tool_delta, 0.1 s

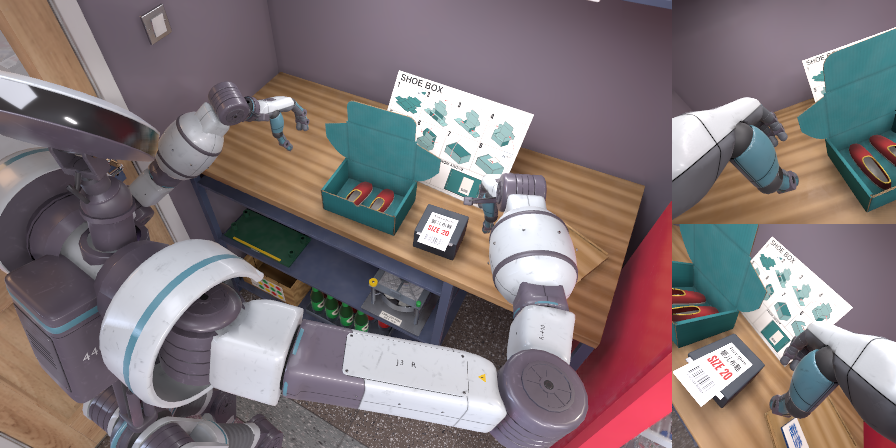R 333 942 796, 0 100 5, 15 -5 99, 59, tips 21 18 153, 30 98 155, 6 98 154. L -170 897 1089, 31 95 2, -48 17 -86, 60, tips 21 -18 153, 30 -98 154, 6 -98 155. Base. Camera 1953, -4 77 64, 100 6 0

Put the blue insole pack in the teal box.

R449482501499497530503t500498500i500501500m500502500 L501499499500500500501t500500500i500500500m500501500 B500500500
